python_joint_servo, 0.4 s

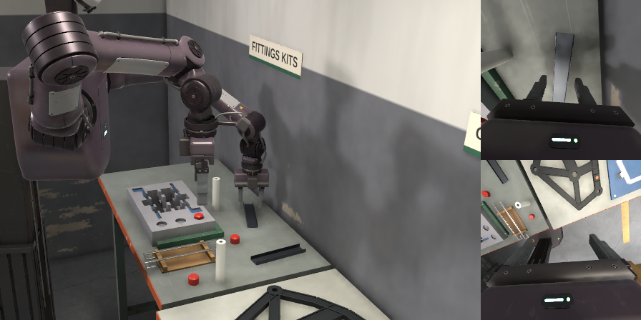R joints -13 130 33 131 -72 38 153, 360 -259 1158, 0 0 -100, 0 -100 0, 110. L joints 89 35 -125 70 -56 11 36, 555 285 842, 0 0 -100, 100 -4 0, 55. Torso joints 791. Base. Camera 306 -1290 1630, 12 92 -37, 99 -12 3
right.servo_j([-0.225, 2.260, 0.577, 2.285, -1.264, 0.662, 2.674])
right.gripper.move(0.110)
left.servo_j([1.561, 0.611, -2.180, 1.224, -0.977, 0.184, 0.630])
left.gripper.move(0.055)
torso.move(0.791)
base.move(0.000, 0.000, 0.000)

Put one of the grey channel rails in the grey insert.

right.servo_j([-0.224, 2.260, 0.577, 2.286, -1.265, 0.662, 2.674])
left.servo_j([1.505, 0.581, -2.181, 1.164, -0.943, 0.184, 0.617])
left.gripper.move(0.025)
